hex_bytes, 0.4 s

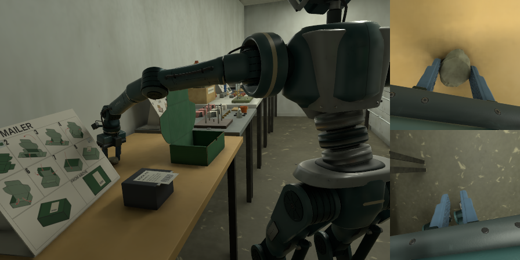R 550 259 1241, 1 98 21, 100 0 -1, 20. L -372 369 1067, -16 98 12, 60 0 80, 51. Base. Camera 393, -1 24 97, 100 6 0

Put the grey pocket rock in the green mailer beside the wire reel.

800800800800800800D1D794A4C3947D18068FCA92800800800
